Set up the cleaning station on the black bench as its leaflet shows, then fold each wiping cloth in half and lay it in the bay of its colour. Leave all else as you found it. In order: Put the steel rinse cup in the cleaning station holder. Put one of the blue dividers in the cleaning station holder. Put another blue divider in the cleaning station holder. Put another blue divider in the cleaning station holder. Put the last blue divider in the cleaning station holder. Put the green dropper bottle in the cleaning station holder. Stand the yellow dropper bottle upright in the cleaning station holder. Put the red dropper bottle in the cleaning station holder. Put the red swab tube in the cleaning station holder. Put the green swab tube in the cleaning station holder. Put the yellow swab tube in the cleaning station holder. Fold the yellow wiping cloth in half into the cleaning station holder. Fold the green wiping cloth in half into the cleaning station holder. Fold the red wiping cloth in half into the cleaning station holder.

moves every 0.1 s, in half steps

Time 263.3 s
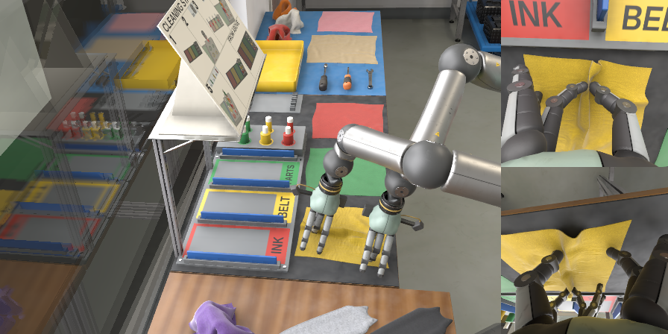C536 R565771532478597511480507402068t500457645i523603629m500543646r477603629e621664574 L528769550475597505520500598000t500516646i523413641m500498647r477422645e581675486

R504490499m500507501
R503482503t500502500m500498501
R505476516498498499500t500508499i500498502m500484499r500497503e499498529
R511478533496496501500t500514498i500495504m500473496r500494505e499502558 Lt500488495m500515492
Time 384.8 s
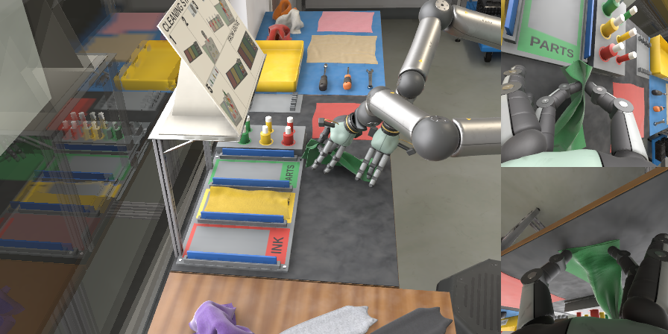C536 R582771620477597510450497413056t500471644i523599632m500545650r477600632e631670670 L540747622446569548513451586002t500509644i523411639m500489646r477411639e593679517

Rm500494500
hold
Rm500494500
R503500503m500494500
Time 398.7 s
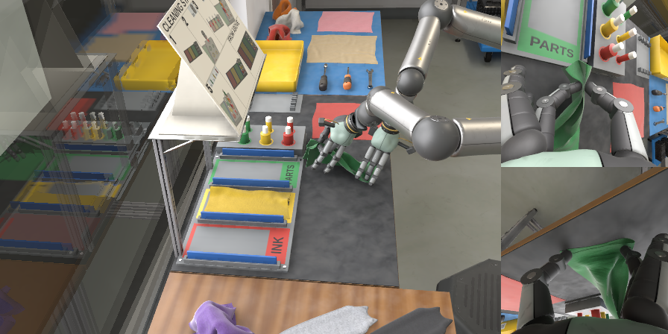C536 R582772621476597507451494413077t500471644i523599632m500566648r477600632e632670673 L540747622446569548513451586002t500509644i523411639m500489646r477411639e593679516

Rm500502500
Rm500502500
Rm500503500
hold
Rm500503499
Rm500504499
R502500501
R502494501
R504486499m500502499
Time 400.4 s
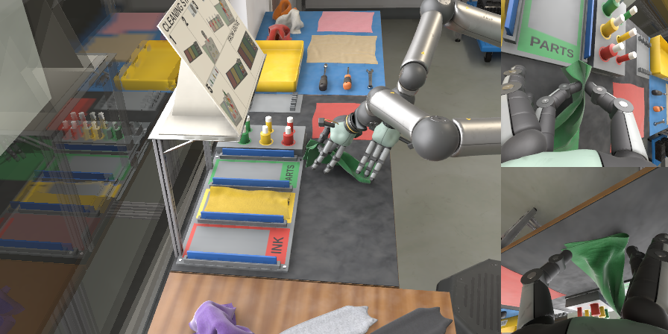C536 R582767621475597506451493413085t500471644i523599632m500574646r477600632e633667674 L540747622446569548513451586002t500509644i523411639m500489646r477411639e593679516

R498498493501496502500t500493500i500503497m500499500r500503497
R495496484505492506500m500495500
R491496474508488509500m500492500
R487494469509484511500t500497501m500490500
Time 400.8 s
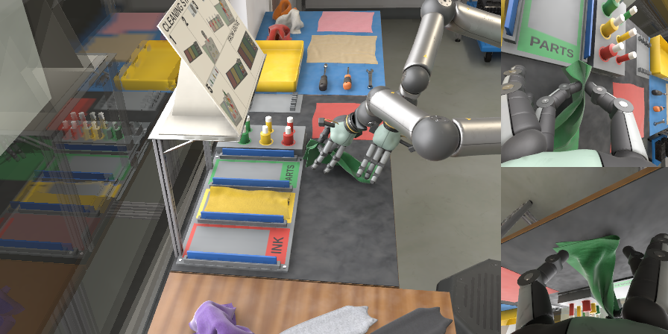C536 R580767616470595508457495410084t500465644i523599632m500567647r477599632e632666670 L540747622446569548513451586002t500509644i523411639m500489646r477411639e593679516

R485494468509484513500m500490500
R485494468509484513500m500490500
R487494469509484513500m500490500
R487494469509484511500m500489500
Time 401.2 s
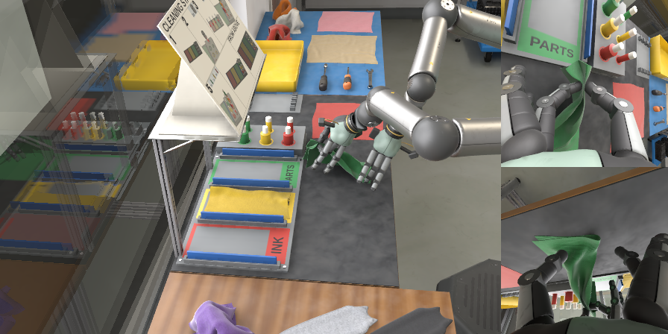C536 R576765609460591510469498405072t500464645i523599632m500554647r477599632e632666661 L540747622446569548513451586002t500509644i523411639m500489646r477411639e593679516

R489496474508486509500m500489500
R493498481506490508500m500489500
Rm500489500
Rm500488500
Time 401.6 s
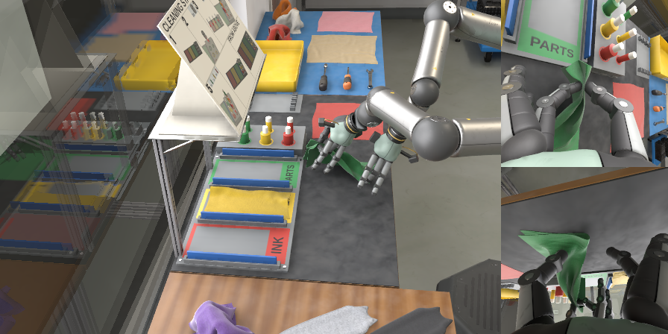C536 R574765606456589511475500403059t500464645i523599632m500541647r477599632e631665656 L540747622446569548513451586002t500509644i523411639m500489646r477411639e593679517

Rt500504499i500503497m500497500r500503497
Rt500500499i500504497m500499500
Rt500501500m500498500
R500500500t500504500m500494500
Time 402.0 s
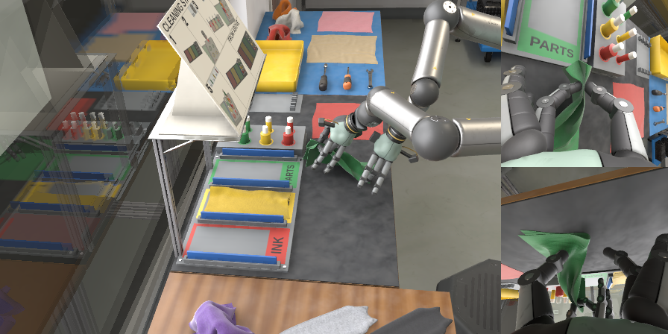C536 R574765606456589511475500403053t500465645i523602630m500536647r477599633e631665656 L540747622446569548513451586002t500509644i523411639m500489646r477411639e593679517

R498504501m500491500
R498508501t500505500m500490500
R495510503t500505500m500495500
R495510503t500501500m500499500
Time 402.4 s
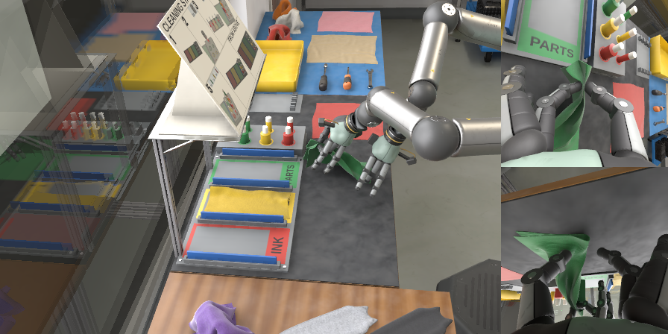C536 R573767606456589511475500403039t500471645i523603629m500528647r477599633e631667656 L540747622446569548513451586002t500509644i523411639m500489646r477411639e593679517

R496512501t500505499i500498501m500494498r500503497e497508495
R498512501t500501500i500500499m500498500r500504496e498506493
R500510500t500502500i500501500m500498500r500504496
R502508501t500505499i500499501m500494499r500503498
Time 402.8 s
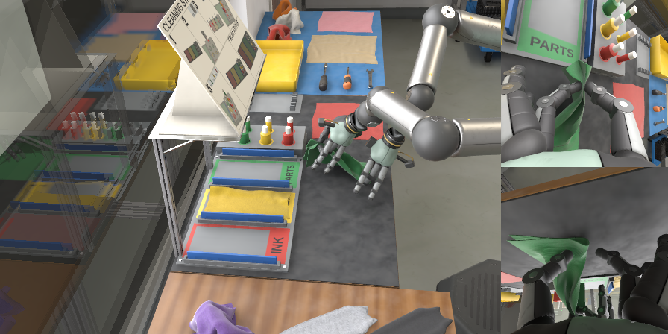C536 R572770606456589511475500403034t500473645i523602629m500525646r477598633e630668654 L540747622446569548513451586002t500509644i523411639m500489646r477411639e593679517

R501506502t500501500i500501500m500499500r500504496
R501504502m500501500
Rm500503501
hold
hold
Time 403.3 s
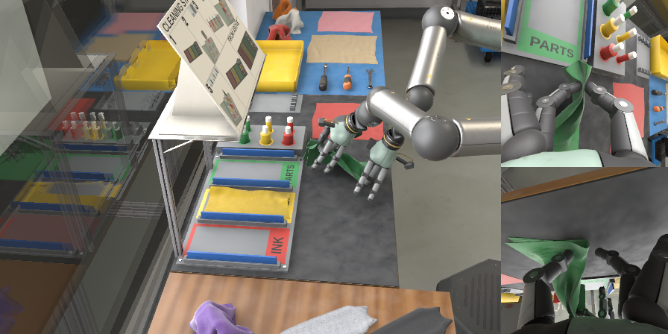C536 R572771606456589511475500403033t500474645i523603629m500525647r477602629e630669654 L540747622446569548513451586002t500509644i523411639m500489646r477411639e593679517

R504500501
R501502502500498500500
R501502502
R501502502
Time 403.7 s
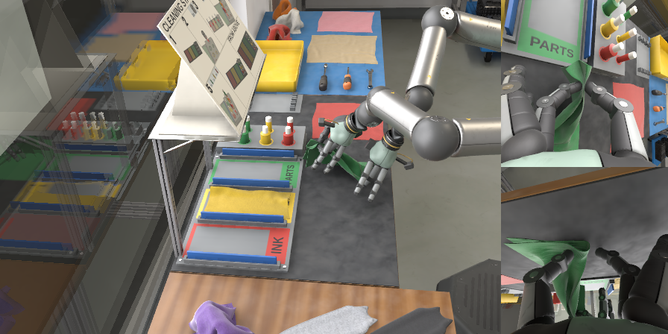C536 R571772606456589511476500403033t500474644i523603629m500525647r477602629e630669655 L540747622446569548513451586002t500509644i523411639m500489646r477411639e593679517

hold
hold
Rt500499501
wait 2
Rt500502500m500496500
Rt500505500m500495500
R502500501m500495500
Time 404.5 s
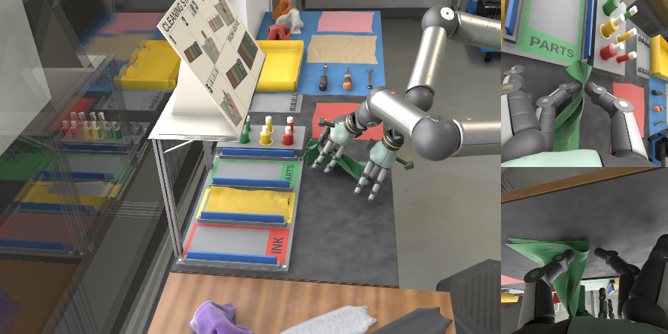C536 R572772606456589511476501403029t500475645i523603629m500522647r477602629e630669655 L540747622446569548513451586002t500509644i523411639m500489646r477411639e593679517

Rt500505500m500495500
Rt500505500m500495500
R502500499t500505500m500495500
Rt500505500m500495500
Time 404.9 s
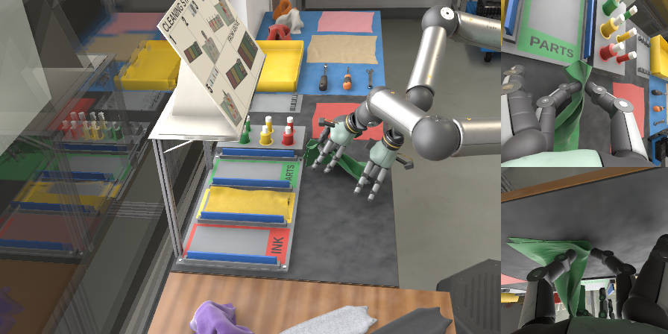C536 R572772607456589512476501403020t500479645i523603629m500516647r477602629e630669655 L540747622446569548513451586002t500509644i523411639m500489646r477411639e593679517

Rt500506500m500495500
R502498499t500506500m500495500
R502500499t500506500m500495500
Rt500507499m500495500
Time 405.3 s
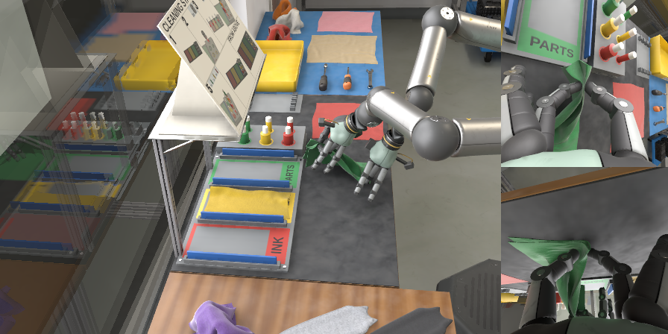C536 R572772606456589511476501403010t500483646i523603629m500511647r477602629e630669655 L540747622446569548513451586002t500509644i523411639m500489646r477411639e593679517

Rt500507499m500495500
Rm500494500
Rt500506500m500494500
Rt500501499m500493499
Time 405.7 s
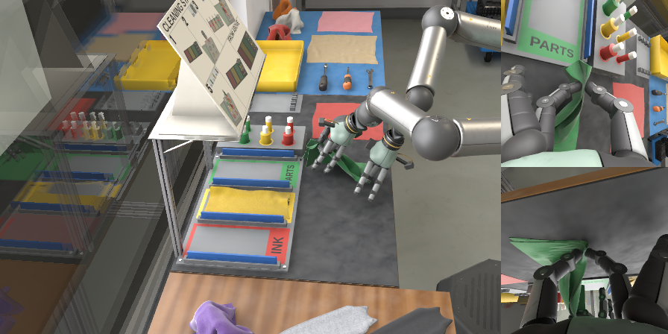C536 R572771606456589511476500403002t500487646i523603629m500507648r477602629e630669655 L540747622446569548513451586002t500509644i523411639m500489646r477411639e593679516

R502500501t500504498m500494497
Rt500508497i500498502m500489495r500498502
Rt500512496i500494505m500485493r500495504
Ri500492506m500485493r500494505
Ri500493505r500494505
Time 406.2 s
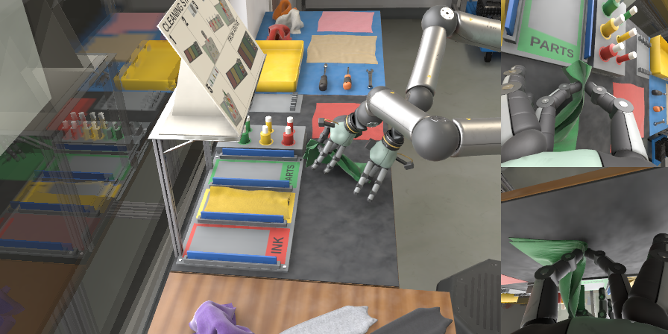C536 R571772606456589511476500403000t500489645i523597634m500506648r477598632e630669655 L540747622446569548513451586002t500509644i523411639m500489646r477411639e593679517

Ri500494505r500494505
Ri500493504r500493505
Ri500493504r500493504
Ri500496503r500493504
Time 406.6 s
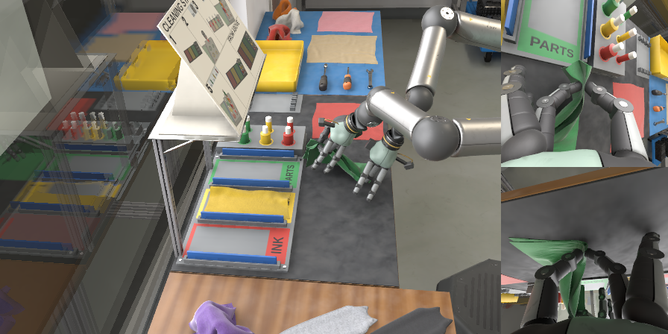C536 R571771606456589511476500403000t500489645i523588641m500506648r477590638e630669655 L540747622446569548513451586002t500509644i523411639m500489646r477411639e593679517

Rr500493504
Rr500493504
Rr500493503
Rr500494503
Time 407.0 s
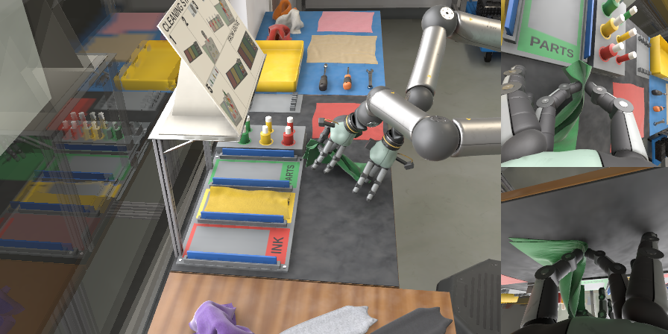C536 R571771606456589511476500403000t500489645i523589640m500506648r477582643e630669655 L540747622446569548513451586002t500509644i523411639m500489646r477411639e593679517

Rr500496502
hold
hold
R503494503
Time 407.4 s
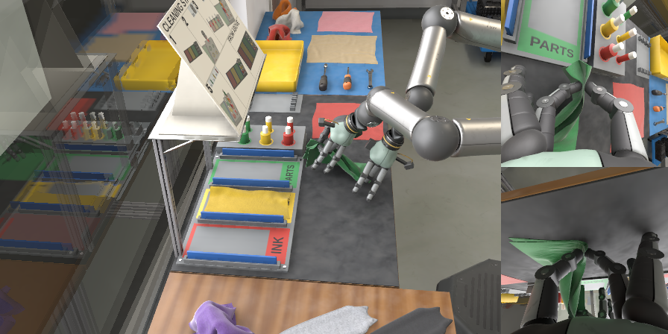C536 R572771606456589511476500403000t500489645i523589640m500506648r477578645e630669655 L540747622446569548513451586002t500509644i523411639m500489646r477411639e593679517

R503488505500502500500
R502484507
R504480507
R506478508
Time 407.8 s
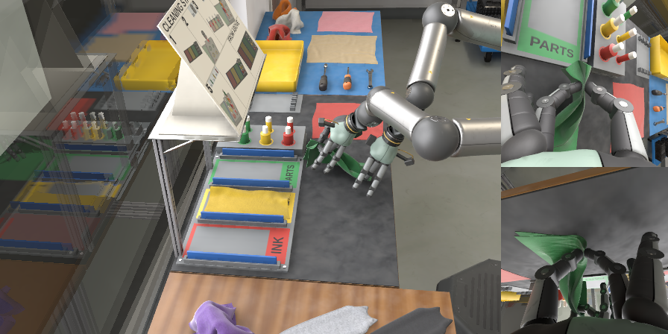C536 R572768607456589511475500403000t500489645i523589640m500506648r477578645e631667656 L540747622446569548513451586002t500509644i523411639m500489646r477411639e593679517

R503476509
R505474512
R505476512
R504484507
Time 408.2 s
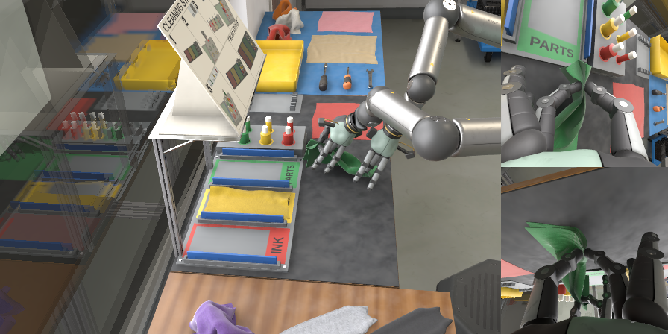C536 R572763610456589511475500403000t500489645i523589640m500506648r477578645e632664659 L540747622446569548513451586002t500509644i523411639m500489646r477411639e593679517

hold
hold
hold
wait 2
R505490504498498501500 L502496501
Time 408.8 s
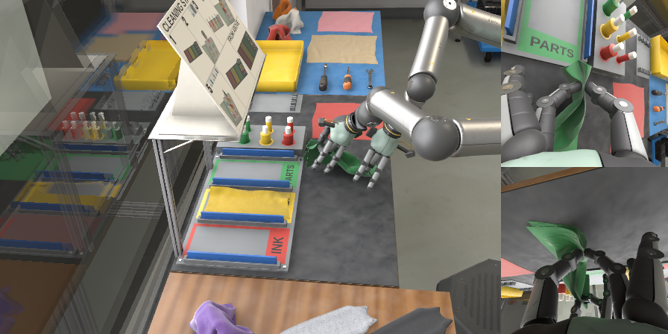C536 R572763610456589511475500403000t500489645i523589640m500506648r477578645e632664659 L540747622446569548513451586002t500509644i523411639m500489646r477411639e593679516

R507480504497496503500 L502494501
R508472507495496503500 L502492501
R510468509493494504500 L504492501499500498500
R512464510494494505500e515478534 L502490501
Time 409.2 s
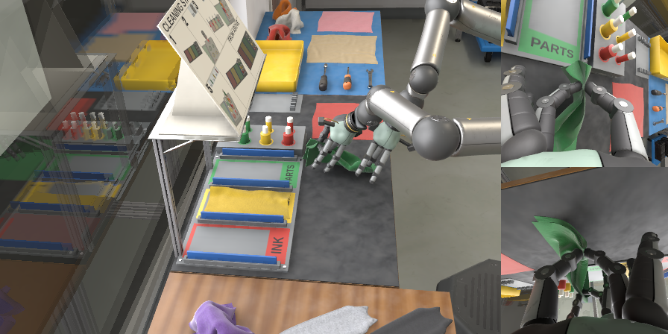C536 R574758610454588506479496402000t500489645i523589640m500506648r477578645e634661665 L540746622446570547513451586002t500509644i523411639m500489646r477411639e593679517

R512464510494494505500e516476530 L501490502
R510464507493494502500 L502492499
R510464507493494502500 L501492498
R510464509494496505500 L500490500499502498500
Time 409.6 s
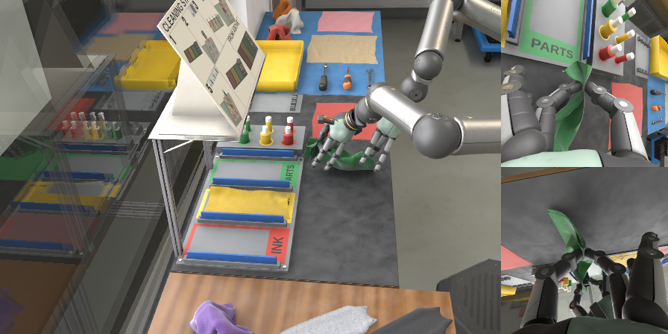C536 R576750612452588500483491402000t500489645i523589640m500506648r477578645e638656672 L539744622447570547513451587002t500509644i523411639m500489646r477411639e594678516

R508464509494496505500 L500490500
R508462507493498504500 L500488500
R508464507493500502500 L500490500
R508464507493500502500 L502490501501500498500
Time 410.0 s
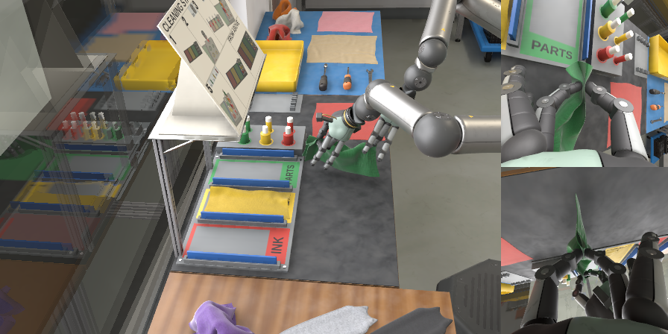C536 R577742613449586495485486402000t500489645i523589640m500506648r477578645e641653679 L539742622448571547513452587002t500509644i523411639m500489646r477411639e594677516

R508464509494500505500e518484522 L502490499
R508462507494500505500 L501488498
R508464507493500502500 L501488498
R508472507
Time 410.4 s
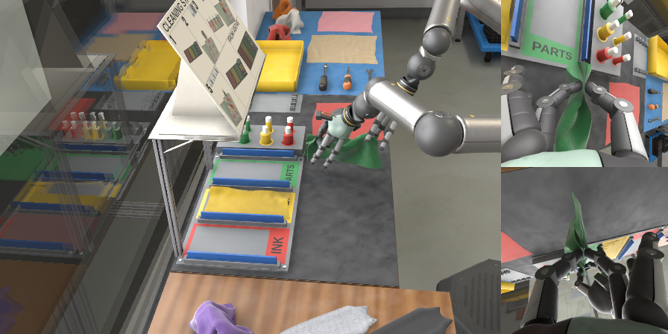C536 R578735614447584491486481403000t500489645i523589640m500506648r477578645e645650684 L539740621449571547512451587002t500509644i523411639m500489646r477411639e594676516

R505480506498500501500 L502494501
hold
R502496501
hold
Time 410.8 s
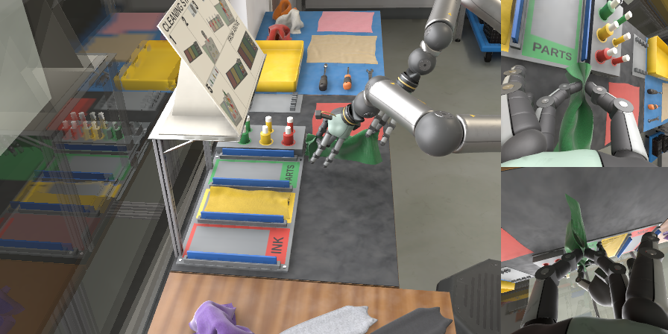C536 R579732615447584490486479403000t500489645i523589640m500506648r477578645e647649685 L539740621449571547512451587002t500509644i523411639m500489646r477411639e594676516

hold
hold
hold
hold
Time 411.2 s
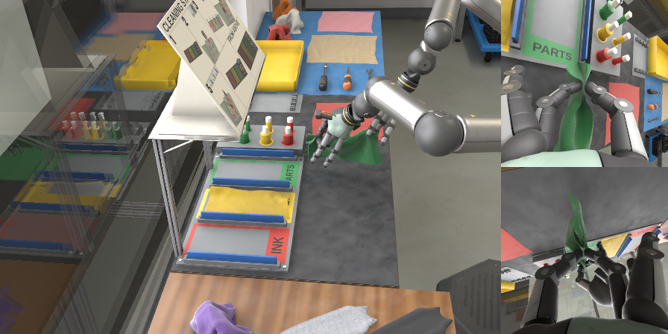C536 R579732615447584490486479403000t500489645i523589640m500506648r477578645e647649685 L539740621449571547512451587002t500509644i523411639m500489646r477411639e594676516

hold
hold
hold
R504498501
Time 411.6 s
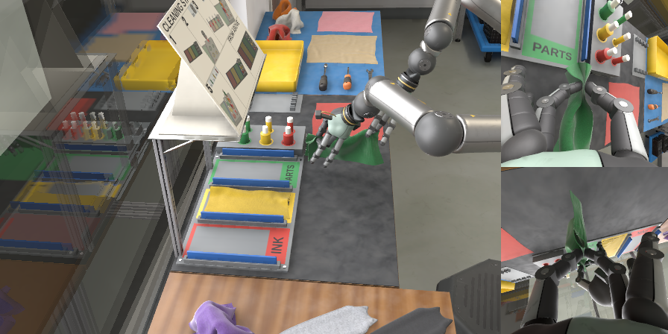C536 R579732615447584490486479403000t500489645i523589640m500506648r477578645e647649685 L539740621449571547512451587002t500509644i523411639m500489646r477411639e594676516

hold
R504498501499500502500
hold
hold
